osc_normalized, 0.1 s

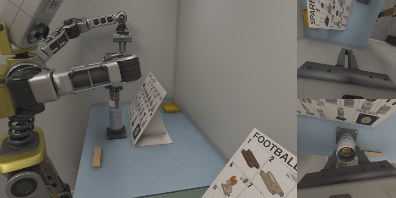R 388 -2 1042, 0 0 -100, 3 -100 0, 53. L 549 262 1233, 0 0 -100, -94 33 0, 10. Base. Camera 87 -863 1397, 47 81 -35, 87 -50 1

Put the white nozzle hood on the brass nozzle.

[0.000, 0.000, -0.009, 0.000, 0.000, 0.000, 0.21, 0.000, 0.000, 0.000, 0.000, 0.000, 0.000, 1.00, 0.000, 0.000, 0.000]
